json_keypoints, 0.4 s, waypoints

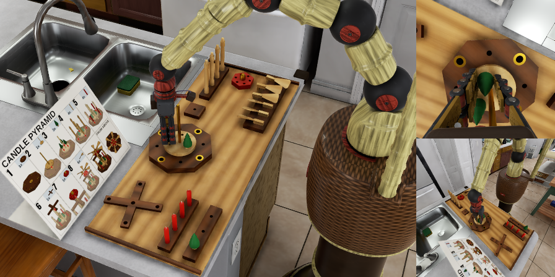R 667 48 91, -1 1 -100, 39 -92 -1, 28. Base. Camera 94 1247 1385, 24 -67 -70, -94 -34 0
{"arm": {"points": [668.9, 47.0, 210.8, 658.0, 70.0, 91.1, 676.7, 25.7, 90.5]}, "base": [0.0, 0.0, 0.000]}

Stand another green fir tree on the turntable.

{"arm": {"points": [667.4, 46.6, 200.8, 657.7, 67.0, 81.1, 674.2, 28.0, 80.6]}}
